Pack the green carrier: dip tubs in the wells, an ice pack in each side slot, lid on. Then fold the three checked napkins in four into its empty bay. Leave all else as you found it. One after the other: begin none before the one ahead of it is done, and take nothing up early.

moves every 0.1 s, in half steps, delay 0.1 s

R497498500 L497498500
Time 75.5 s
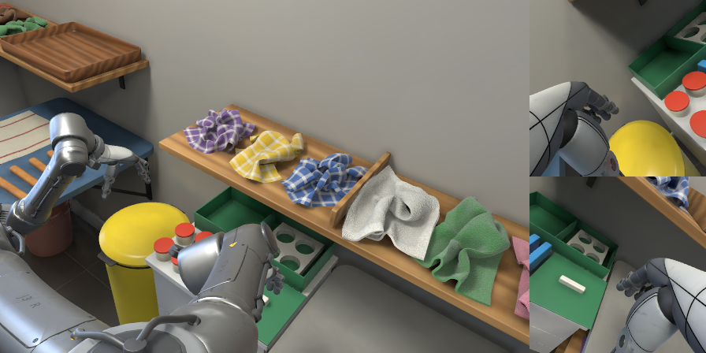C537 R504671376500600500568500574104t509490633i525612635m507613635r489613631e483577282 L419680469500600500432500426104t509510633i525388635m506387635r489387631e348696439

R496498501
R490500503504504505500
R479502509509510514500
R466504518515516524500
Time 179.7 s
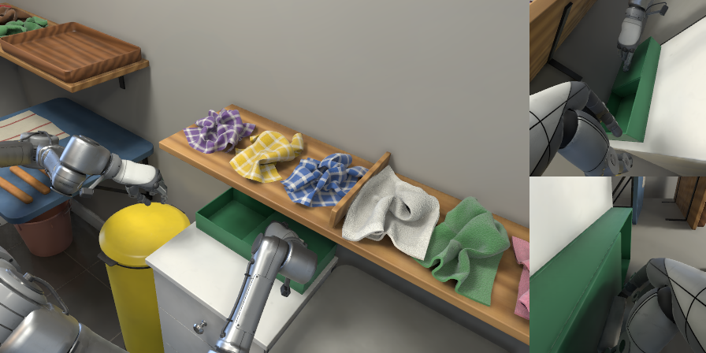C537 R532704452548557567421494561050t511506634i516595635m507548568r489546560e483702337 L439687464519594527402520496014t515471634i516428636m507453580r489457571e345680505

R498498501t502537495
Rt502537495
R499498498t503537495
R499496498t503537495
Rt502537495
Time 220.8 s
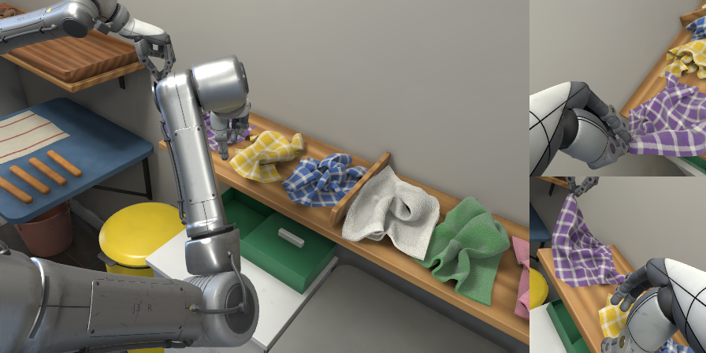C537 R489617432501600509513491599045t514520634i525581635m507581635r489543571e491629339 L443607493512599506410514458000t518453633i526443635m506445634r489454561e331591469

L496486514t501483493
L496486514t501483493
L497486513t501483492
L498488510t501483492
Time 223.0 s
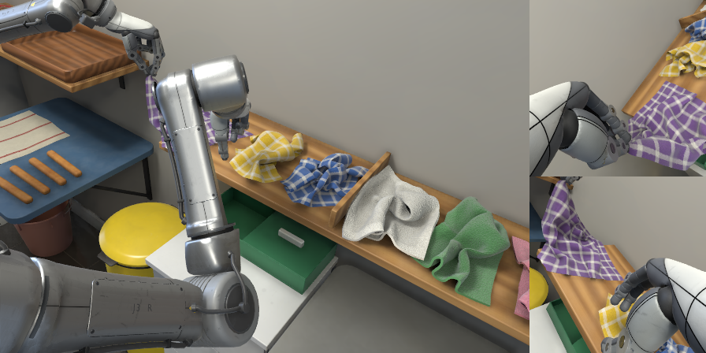C537 R489617432501600509513491599045t514520634i525581635m507581635r489543571e491629339 L437604489513599507411514458000t518453633i526443635m506445634r489454561e324590468

L489498480t501483492
L493498485t501483492
L497498490498500501500t501483492
Lt501483493
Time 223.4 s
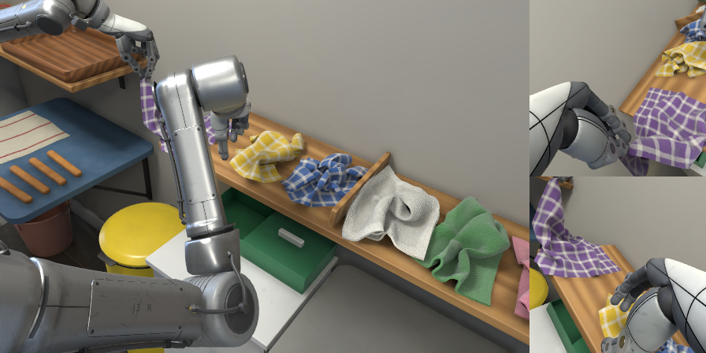C537 R489617432501600509513491599045t514520634i525581635m507581635r489543571e491629339 L434604486513599506411514458000t518453633i526443635m506445634r489454561e322590468

Lt501483493
Lt501483493
L499498496t501483493
Lt501483493
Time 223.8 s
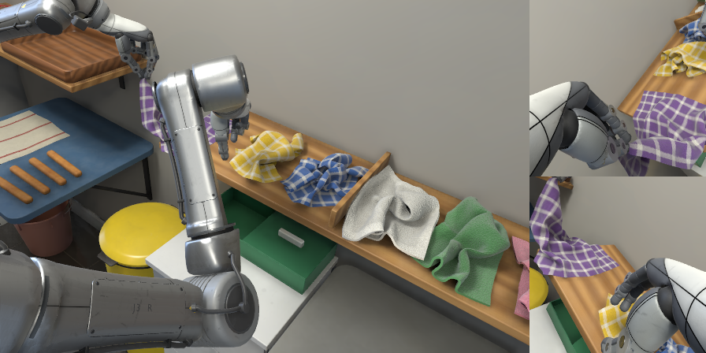C537 R489617432501600509513491599045t514520634i525581635m507581635r489543571e491629339 L435604486512599506410514458000t518453633i526443635m506445634r489454561e323589468

Lt501483493
Lt501483492
Lt501483492
Lt501483492
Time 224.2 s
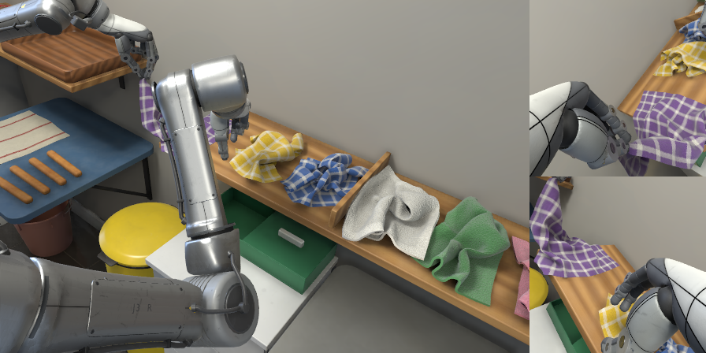C537 R489617432501600509513491599045t514520634i525581635m507581635r489543571e491629339 L434604486512599506410514457000t518453633i526443635m506445634r489454561e322589468

Lt501483493
Lt501483493
Lt501483493
Lt501483493
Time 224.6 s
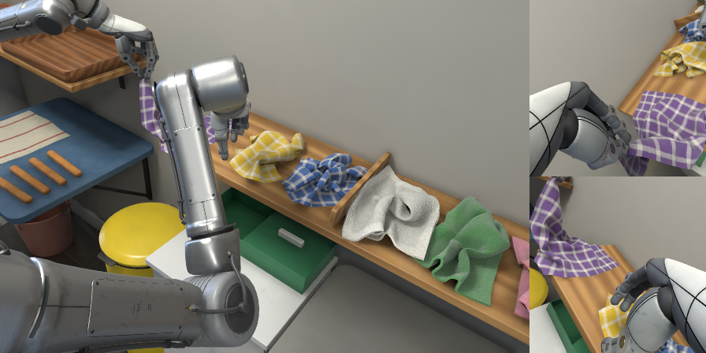C537 R489617432501600509513491599045t514520634i525581635m507581635r489543571e491629339 L434604486512599506410514458000t518453633i526443635m506445634r489454561e322589468

Lt501483493
Lt501483493
Lt501483493
Lt501483492
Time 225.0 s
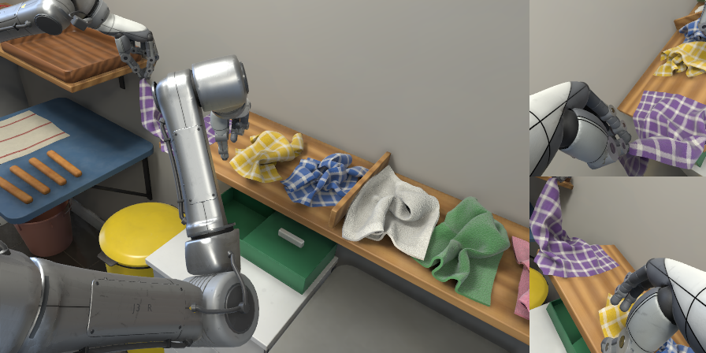C537 R489617432501600509513491599045t514520634i525581635m507581635r489543571e491629339 L434604486512599506410514458000t518453633i526443635m506445634r489454561e322589468

Lt501483492
Lt501483492
Lt501483493
R497500497t500499500 L499496496502500499500t501483493
R491500495506502501500 L499494493t501483493
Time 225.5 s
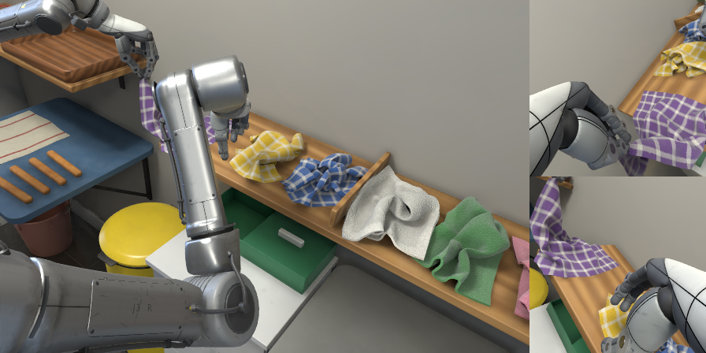C537 R489617432501600509513491599045t514520634i525581635m507581635r489543571e491629339 L434604486513599506411514458000t518453633i526443635m506445634r489454561e322589468

R481504495514506499500 L498490488500500497500t501483493
R468508493523510497500 L499482483502500496500t501483493
R460512492529512497500 L496478480t501483493
R454514491532512497500 L496478480502500496500t501483493
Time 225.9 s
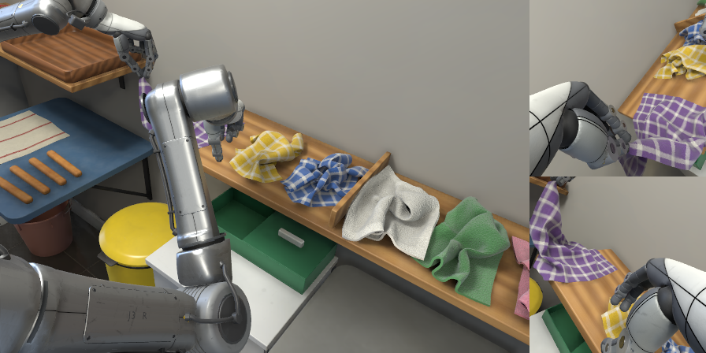C537 R484618432503598520518479596046t514520634i525581635m507581635r489543571e485637334 L434602484514599507411516458000t518453633i526443635m506445634r489454561e321589468

R455514493532512497500 L496478480502500496500t501483492
R455514493532512497500e444552460 L496478480502500496500t501483492
R454514494530512496500e456542456 L498478478502500496500t501483492
R454514494532512497500e458538455 L498480478502500496500t501483493
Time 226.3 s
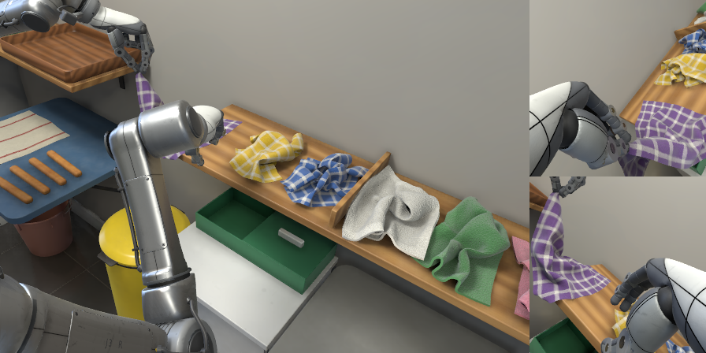C537 R475621432508591541526458587046t514520634i525581635m507581635r489543571e474648326 L433598481517598508411519458000t518453633i526443635m506445634r489454561e320588468

R455514493532512497500e450540455 L498478478502500496500t501483493
R457516494530512499500e450536455 L498478478502500496500t501483493
R455516495530512499500e453530456 L496478480502500496500t501483493
R455516495532512497500e453528456 L496478480502500496500t501483493
